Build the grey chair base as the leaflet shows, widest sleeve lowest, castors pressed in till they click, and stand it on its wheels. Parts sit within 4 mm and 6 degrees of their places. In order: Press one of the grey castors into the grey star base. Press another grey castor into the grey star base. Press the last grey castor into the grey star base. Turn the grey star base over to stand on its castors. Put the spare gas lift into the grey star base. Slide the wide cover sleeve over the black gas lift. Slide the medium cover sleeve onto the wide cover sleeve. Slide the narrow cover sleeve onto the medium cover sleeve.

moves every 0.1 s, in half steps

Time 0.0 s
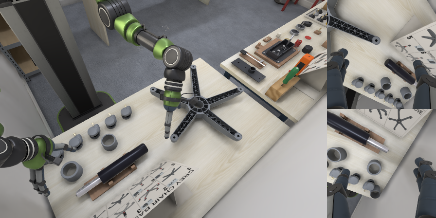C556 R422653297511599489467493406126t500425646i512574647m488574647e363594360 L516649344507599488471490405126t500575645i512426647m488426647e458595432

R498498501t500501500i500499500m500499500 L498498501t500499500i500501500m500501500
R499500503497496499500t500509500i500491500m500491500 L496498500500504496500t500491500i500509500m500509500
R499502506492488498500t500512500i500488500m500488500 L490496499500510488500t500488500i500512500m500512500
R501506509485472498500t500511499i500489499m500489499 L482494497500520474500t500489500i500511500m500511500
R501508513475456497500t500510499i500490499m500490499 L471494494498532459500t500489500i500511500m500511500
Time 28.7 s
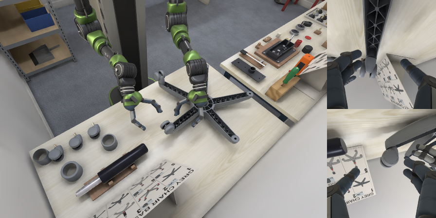C556 R492673359567558454566481572089t500446646i512552647m488553647e415636467 L537681363462579452579500439078t500548645i512452646m488453647e525633486

R374478503525522561500 L588486454500436500500
R371486503531520561500 L594492456500432500500
R370494501534520558500 L598494463499430499500
R370508501539520556500 L602496473499428499500
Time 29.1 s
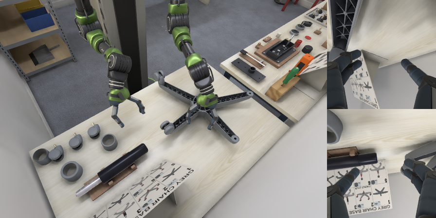C556 R471672359539583460578493562090t500446646i512553647m488553647e417636466 L552680356482579442596501472080t500549645i512452646m488452647e527631479

R368518500542520553500 L604496482499428499500
R370530499547520549500 L608498489499428499500
R373540499549520545500 L609500496499428499500
R374550497552520540500 L608500500499430499500
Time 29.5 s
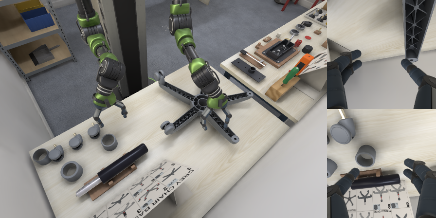C556 R449678359512597480585500553090t500446646i512553647m488553647e421636459 L571680354507579439599500511080t500549645i512452646m488452647e529628471

R377556497552518537500 L603500501499434499500
R381560496551516530500 L585500502501448499500
R390558497547516525500 L562500503501460499500
R411550499540514518500 L535500503
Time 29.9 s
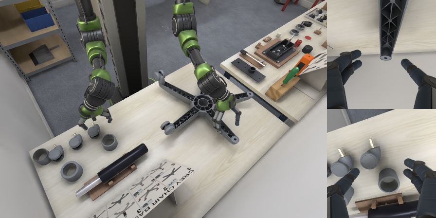C556 R430688359495600508589500545090t500446646i512553647m488553647e424635447 L584680354524579444592500539080t500549645i512452646m488452647e532623462

R433536501530510513500 L517500504500488500500
R462520502
hold
R494502503
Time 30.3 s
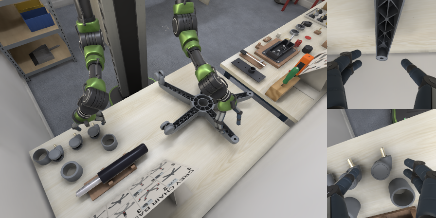C556 R424691360492598518591500542090t500446646i512553647m488553647e425634441 L586680354526579444591500542080t500549645i512452646m488452647e533622460

hold
hold
hold
hold
